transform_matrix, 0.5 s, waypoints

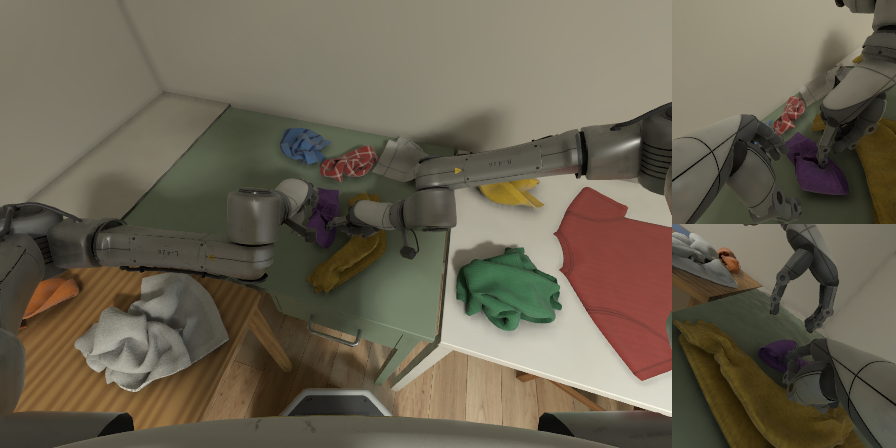R 537 -45 782, 11 22 -97, 45 86 24, 0, tips 27 86 102, 31 118 131, 5 43 70, -11 41 64. L 539 71 864, 18 -5 -98, -94 27 -19, 62, tips 12 -12 134, 25 -90 135, 6 -90 135, -12 -91 132. Base. Head 0 53. Camera 129 0 1390, 59 0 -80, 0 -100 0
right matrix: -0.889 0.446 0.108 0.537 0.459 0.862 0.217 -0.045 0.003 0.242 -0.970 0.782; gripper: 0.000; thumb: 0.027 0.086 0.102; index: 0.031 0.118 0.131; middle: 0.005 0.043 0.070; ring: -0.011 0.041 0.064
left matrix: -0.270 -0.945 0.184 0.539 -0.963 0.266 -0.050 0.071 -0.002 -0.191 -0.982 0.864; gripper: 0.062; thumb: 0.012 -0.012 0.134; index: 0.025 -0.090 0.135; middle: 0.006 -0.090 0.135; ring: -0.012 -0.091 0.132
base: 0.000 0.000 0.000
head: 0.000 0.930

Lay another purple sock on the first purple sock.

right matrix: -0.889 0.446 0.108 0.537 0.459 0.862 0.216 -0.046 0.003 0.241 -0.971 0.782; thumb: 0.027 0.085 0.102; index: 0.031 0.118 0.132; middle: 0.006 0.043 0.069
left matrix: -0.263 -0.916 0.304 0.528 -0.965 0.250 -0.082 0.068 -0.001 -0.314 -0.949 0.854
head: 0.001 0.931
